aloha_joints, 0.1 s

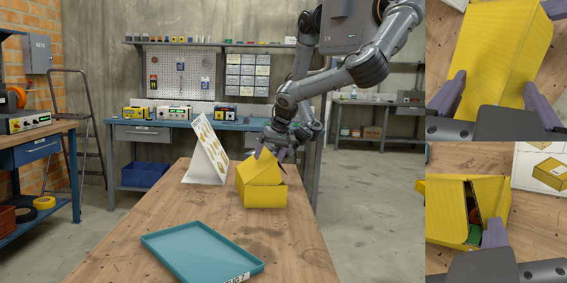R joints -8 28 -76 87 63 -18 33, 305 -138 101, 86 2 -51, 2 -100 -1, 0. L joints 50 22 -94 93 -47 -34 41, 368 -21 157, 12 -31 -94, -97 16 -18, 86. Torso joints 713. Base. Camera 1071 1101 482, -38 -90 -20, -93 38 3
[0.876, 0.386, -1.648, 1.622, -0.816, -0.596, 0.718, 0.92, -0.135, 0.485, -1.323, 1.517, 1.091, -0.318, 0.572, 0.00, 0.713, 0.000, 0.000, 0.000]

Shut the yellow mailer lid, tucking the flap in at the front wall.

[0.872, 0.392, -1.651, 1.628, -0.800, -0.598, 0.708, 0.83, -0.137, 0.487, -1.324, 1.516, 1.080, -0.334, 0.569, 0.00, 0.713, 0.000, 0.000, 0.000]
